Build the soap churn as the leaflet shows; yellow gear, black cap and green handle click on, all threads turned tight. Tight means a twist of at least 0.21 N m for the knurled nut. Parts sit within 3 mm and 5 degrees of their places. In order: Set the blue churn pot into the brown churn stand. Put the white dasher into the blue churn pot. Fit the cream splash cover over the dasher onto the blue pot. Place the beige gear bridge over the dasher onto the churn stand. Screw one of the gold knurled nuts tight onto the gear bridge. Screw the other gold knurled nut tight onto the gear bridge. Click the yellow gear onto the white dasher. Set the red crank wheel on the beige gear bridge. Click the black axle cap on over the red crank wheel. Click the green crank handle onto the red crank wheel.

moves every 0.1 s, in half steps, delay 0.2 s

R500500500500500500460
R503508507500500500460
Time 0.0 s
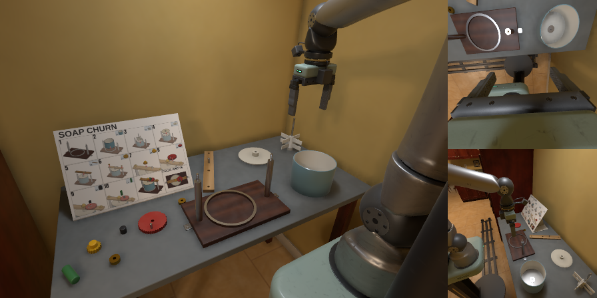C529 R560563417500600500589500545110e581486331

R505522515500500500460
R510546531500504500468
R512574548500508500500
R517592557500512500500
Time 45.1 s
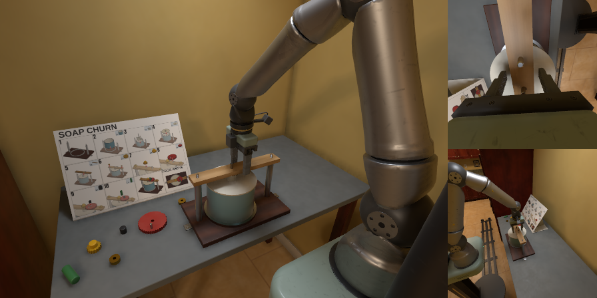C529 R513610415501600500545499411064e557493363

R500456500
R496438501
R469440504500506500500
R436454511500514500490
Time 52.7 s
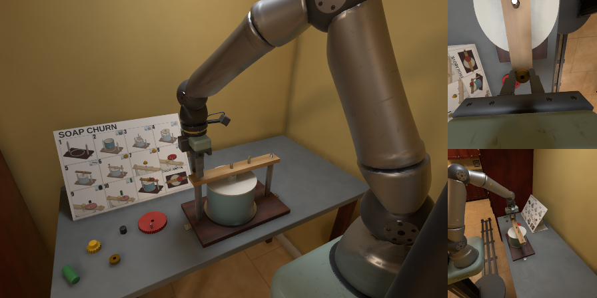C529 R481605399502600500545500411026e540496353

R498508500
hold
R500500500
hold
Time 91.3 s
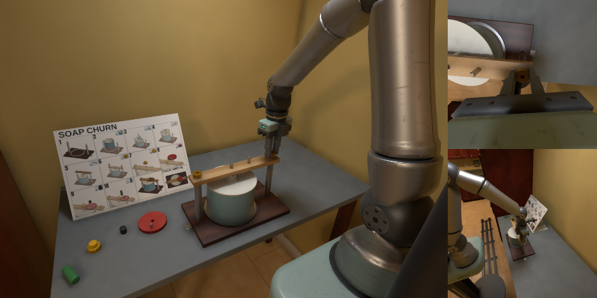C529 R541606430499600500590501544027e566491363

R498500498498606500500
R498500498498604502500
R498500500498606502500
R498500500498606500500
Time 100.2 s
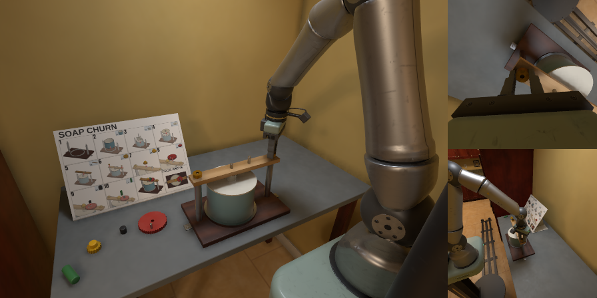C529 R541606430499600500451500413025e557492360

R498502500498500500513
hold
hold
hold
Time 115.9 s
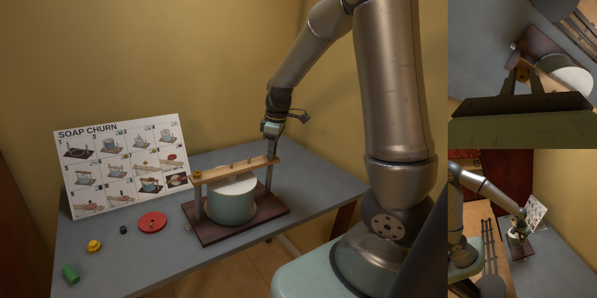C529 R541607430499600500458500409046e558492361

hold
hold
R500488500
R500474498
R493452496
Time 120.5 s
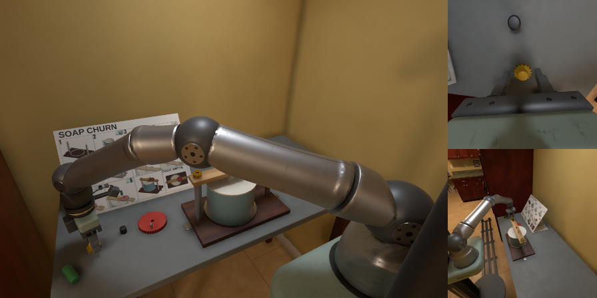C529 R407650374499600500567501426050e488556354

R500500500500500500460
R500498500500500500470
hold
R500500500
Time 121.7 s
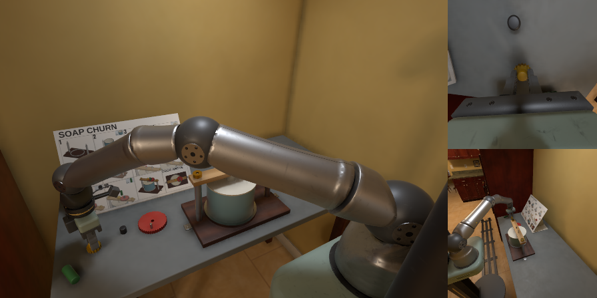C529 R406648374499600500567501426020e489554354

R539412516500494500500
R566406528498488498500
R583410534498484498500
R590422537500482498500
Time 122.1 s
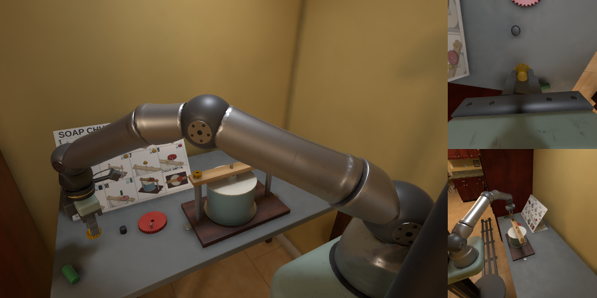C529 R413632376499600500569501428020e496536355

R598430541500480498500e579406521
R602434542500480500500
R603440544498478500500
R605444543498476498500
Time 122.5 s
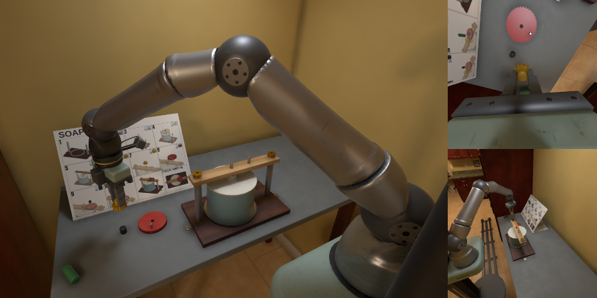C529 R433614385499600500579501439020e514515359

R607448545500476498500
R609450545500476498500
R611454546500476498500
R609460547500478498500
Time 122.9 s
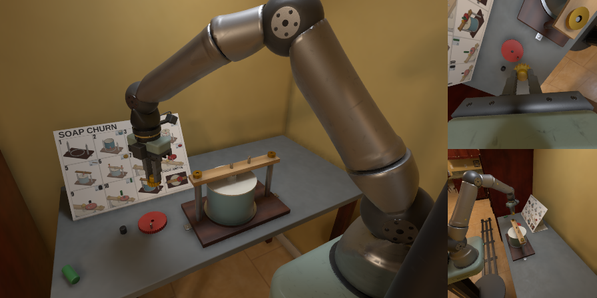C529 R457602395499600500589501454020e533501360

R611462548498478500500
R612466548498480500500
R611474546500484498500
R604484542500486498500
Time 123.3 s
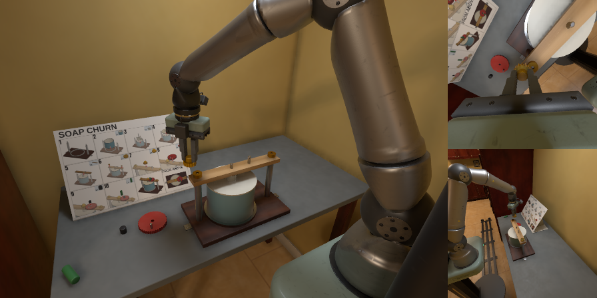C529 R482593405499600500595501470020e550493358

R588500537500488498500
R568512529
R539518516500498500500
R517518508
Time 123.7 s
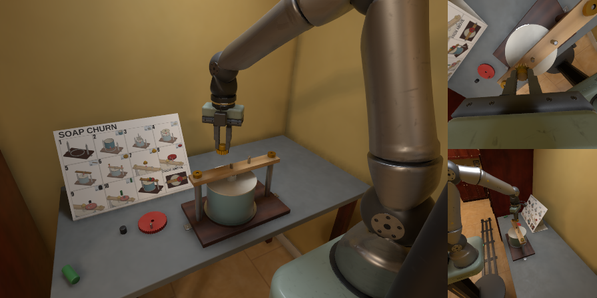C529 R503591414500600500598500480020e559490356

R505512503
hold
hold
hold
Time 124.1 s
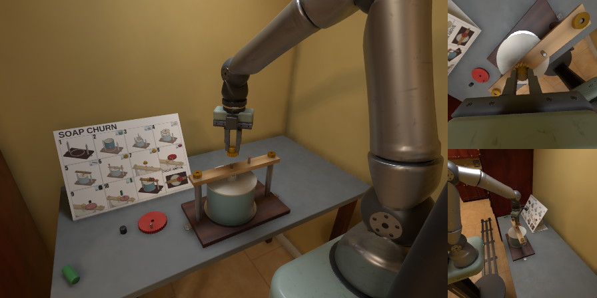C529 R507594415500600500598500480020e559490356

hold
R499504496
R497508493
R497510493500498500500
R497508493
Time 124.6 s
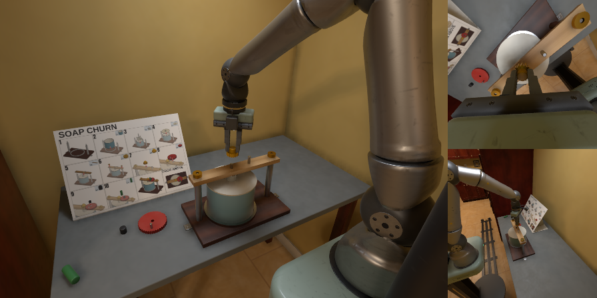C529 R507595415500600500598500480020e559490356

R497508493
R497508493
R499508494
R499508494
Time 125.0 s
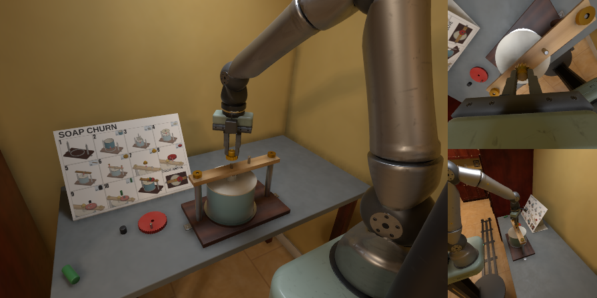C529 R506597413500600500598500481020e558490356

R499510496
R498510498
R500510500
R500510500
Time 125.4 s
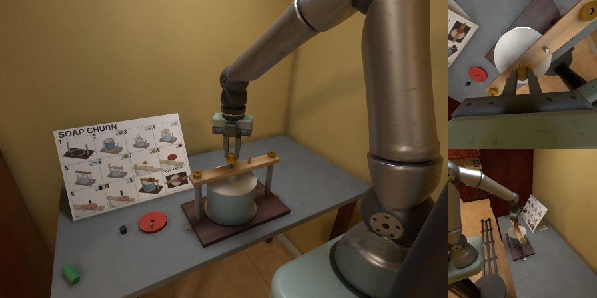C529 R506599412500600500598500481020e558490357

R500510500
R500510500
R500510500
R500510500
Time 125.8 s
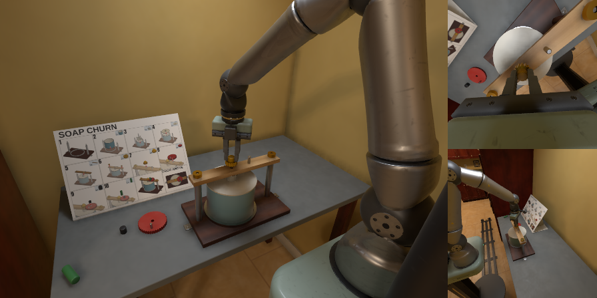C529 R506601412500600500598500481020e557491358

R500510500
R500510500
R500510500
R500510500
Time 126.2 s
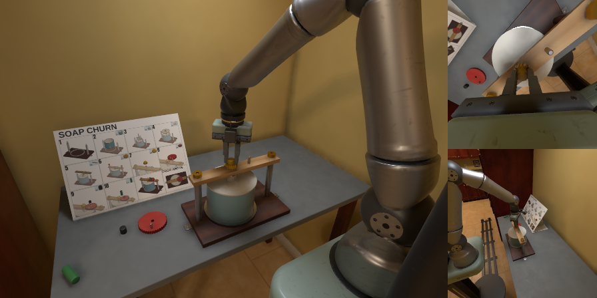C529 R506603412500600500598500481020e556491359

R500512500
R500516500
R500520500
R500524498
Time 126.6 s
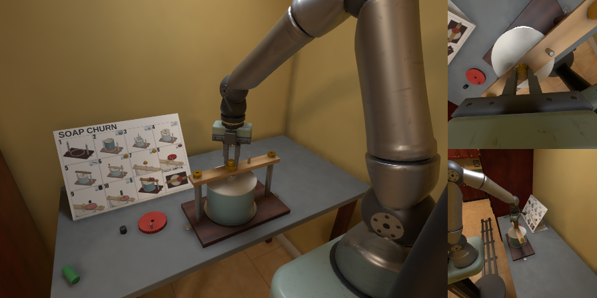C529 R506604412499600500598501481020e556491359

R500528498
R498500502
hold
R500500500
hold
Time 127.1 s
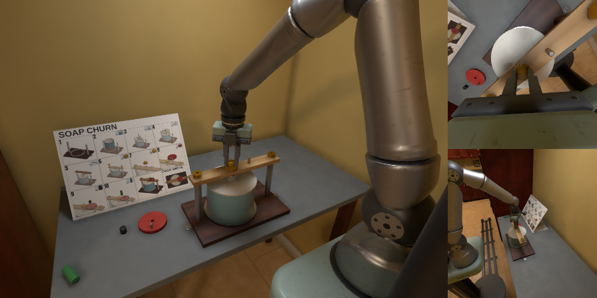C529 R506604412500600500598500481020e556492359

hold
hold
R500500500500500500522
hold
hold
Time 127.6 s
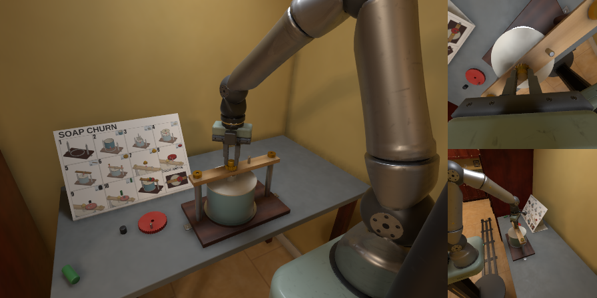C529 R506604412500600500598500481021e556491359

hold
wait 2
R500488498
R498476498
R490458498
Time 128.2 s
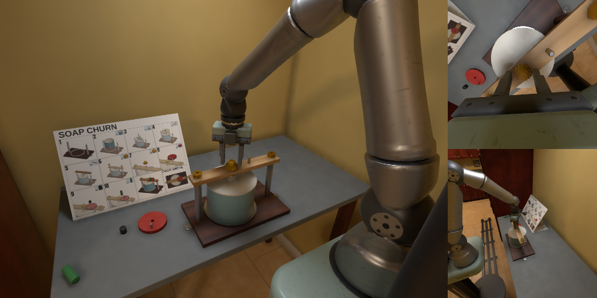C529 R506604412500600500598500481042e556491358

R477446495
R443446488500502500500
R410456481500508500540
R392474477500510500540
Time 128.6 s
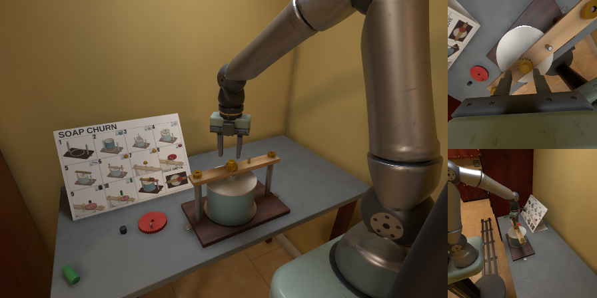C529 R502594411499600500598501480042e557490355

R388490476500512500540
R388508476500514500532
R388524476500516500500
R397542476500516500500
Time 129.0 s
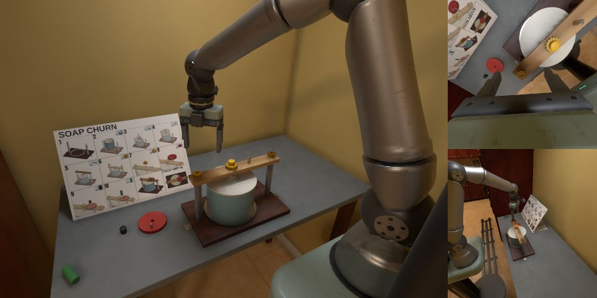C529 R478589406500600500596500472102e544495359

R406558478500516500500
R418576483500516502500
R432590486500516502500
R447600489500516502500
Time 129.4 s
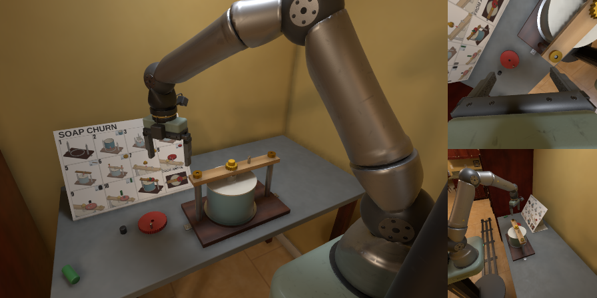C529 R456600401501600500592499460110e527506364

R459606491502514500500
R472606496502512500500
R482598496500510502500
R492582498500506502500
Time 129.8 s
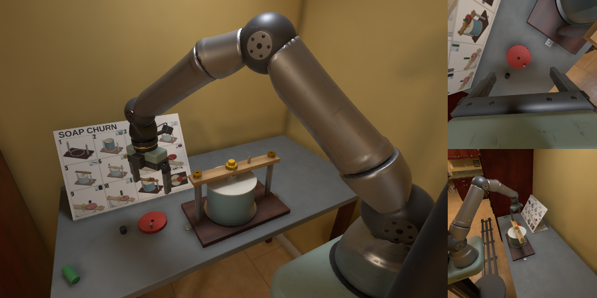C529 R445622399501600500587499450110e513518366

R496566499500504500500
R498546500
R500528502
R500512500
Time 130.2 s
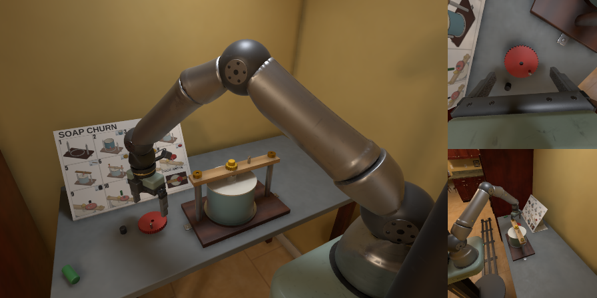C529 R443640398501600499584499446110e507526368

hold
hold
hold
R502512502
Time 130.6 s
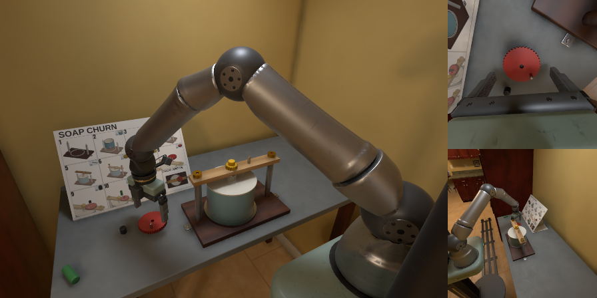C529 R443642398500600500584499446110e507527368

R501526504502502502500
R499536504
R500538502
R500532502
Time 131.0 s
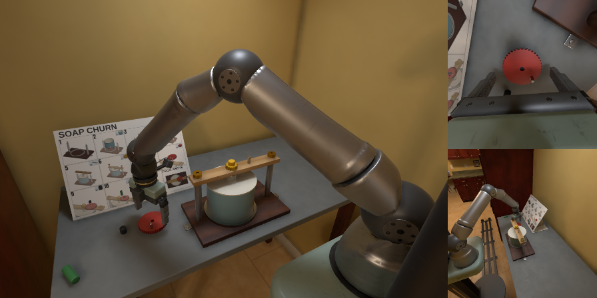C529 R443647399500600500584501445110e506530369

R500524500
R500514500
R500506500
R500502500
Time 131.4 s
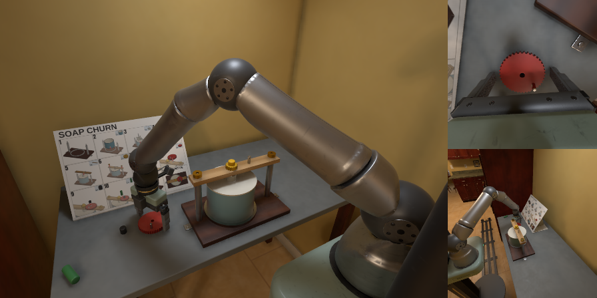C529 R443652399500600500584501445110e504533370

R500502500500500500460
R500500500500500500460
R500500500500500500460
R500500500500500500490
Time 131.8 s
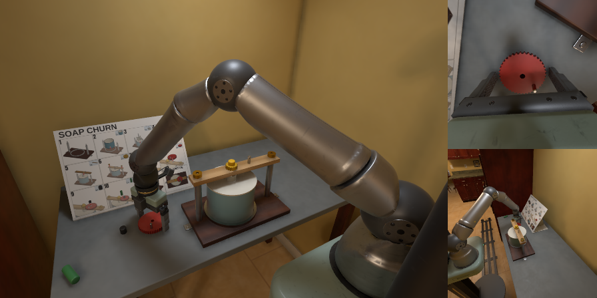C529 R443653399499600500584501445088e504533370

R500500500500500500490
R500500500500500500490
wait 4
R500488500
R500474500
R500450500
R502426500
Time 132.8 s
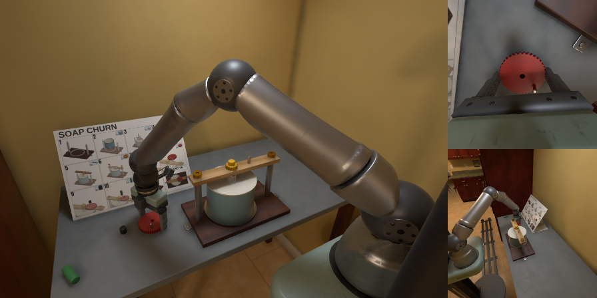C529 R443651399499600500584501445088e505532370

R508402502500496500500
R516386503500494500500
R527382508500492498500e557436494
R537386510500492498500e560438494
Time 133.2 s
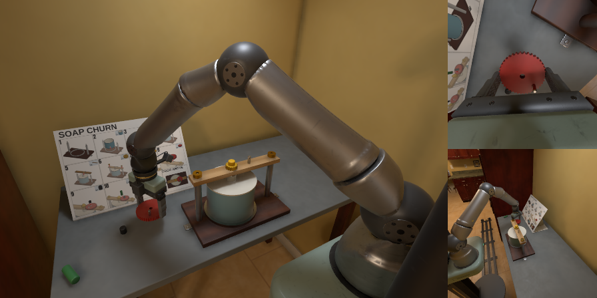C529 R444633399499600500585501447088e512520366

R550394515498492500500e564438489
R562400515498490500500e568442486
R575410520500488500500
R583420522500488500500
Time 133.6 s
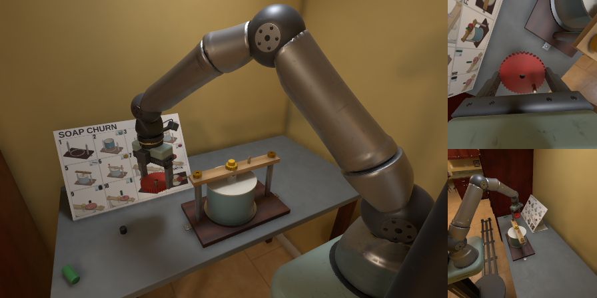C529 R454608402499600500588501453088e527506364

R595432526500488498500
R602444530500488498500
R608458529498490500500
R610470529498490500500
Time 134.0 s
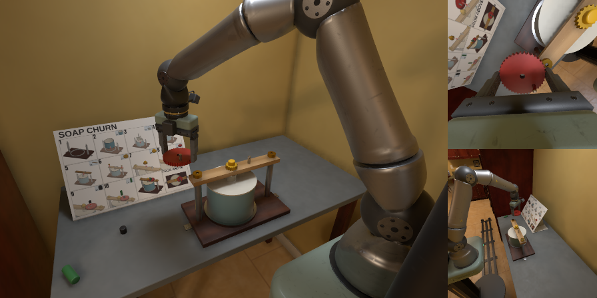C529 R473591407499600501592501461088e545495360

R614484530500490500500
R614496530500490500500
R608510529500492498500
R599524527500494498500
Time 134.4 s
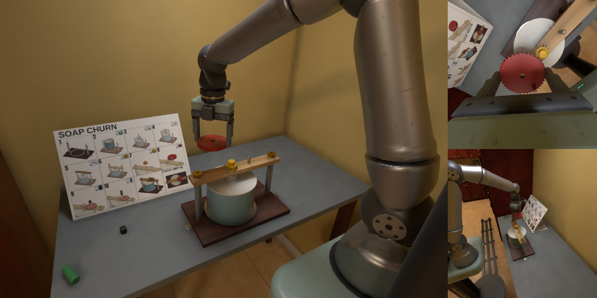C529 R498586414499600500595501469088e559489355

R577534522500494500500
R554540515
R529534508
R512524502500500498500
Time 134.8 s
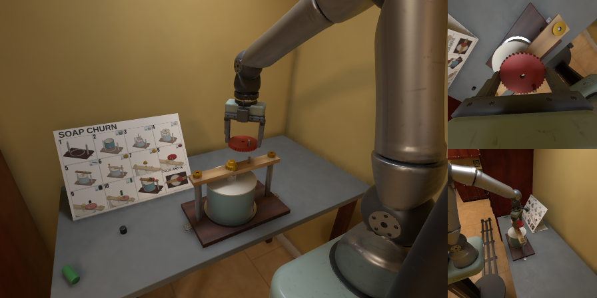C529 R518592419499600500596501474088e563489354

R502512500
R500504500
hold
hold
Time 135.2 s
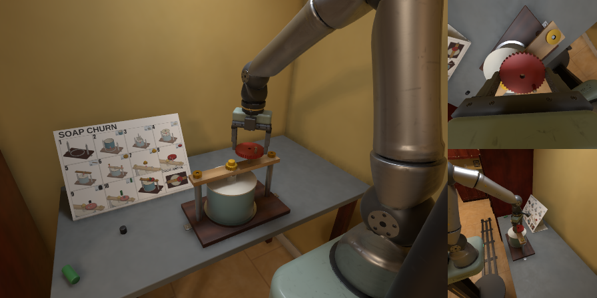C529 R521597420500600500596500474088e563489356

hold
R500502500
R500508500
R500510500
R500510500
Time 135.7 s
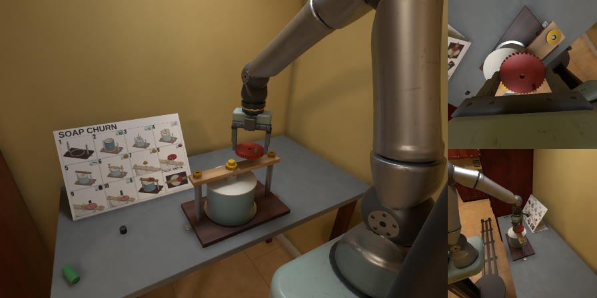C529 R521597420499600500596501474088e562489356

R500510498
R500510498
R500510500
R500510500
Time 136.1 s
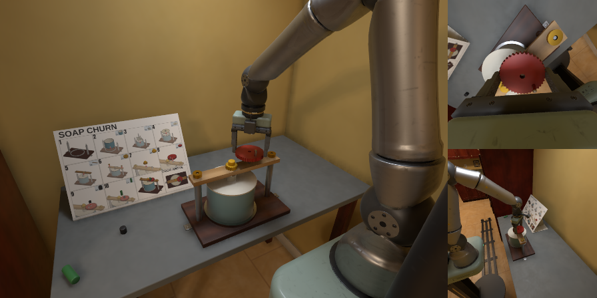C529 R521600420499600500596501474088e562489357

R500510500
R500510500
R500510500
R500508500
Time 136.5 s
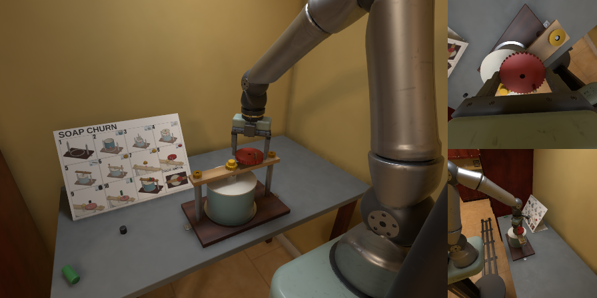C529 R521602420499600500596501474088e561490358

R500508500
R500510500
R500510500
R500510500
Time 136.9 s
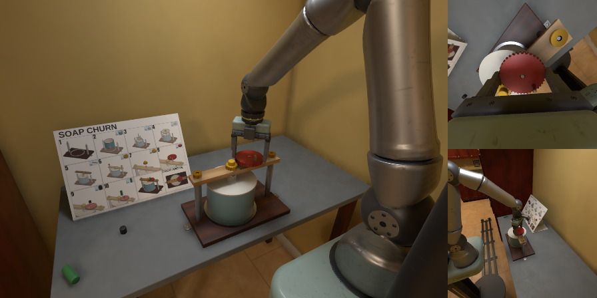C529 R521604420499600500596501474088e560490359

R500510500
R500508500
R500504500
hold
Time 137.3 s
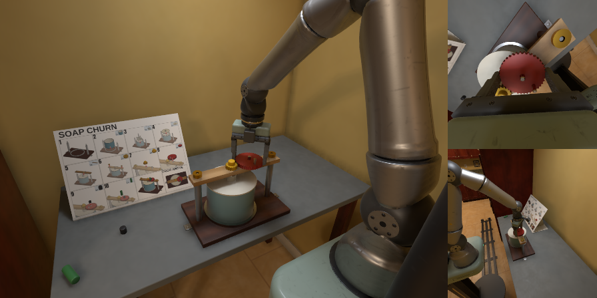C529 R521607420499600500596501474088e559491361

hold
R500500500
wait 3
R500500500500500500521
hold
hold
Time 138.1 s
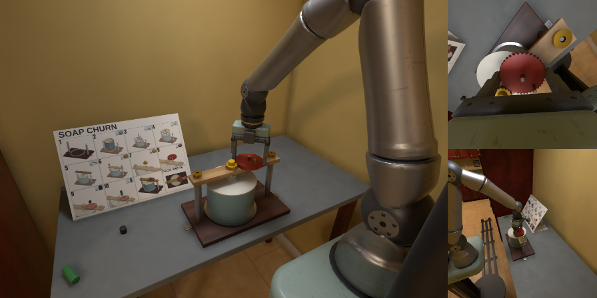C529 R521607420499600500596501474109e559491361

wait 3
R500490500
R500476500
R500456500
R494438499
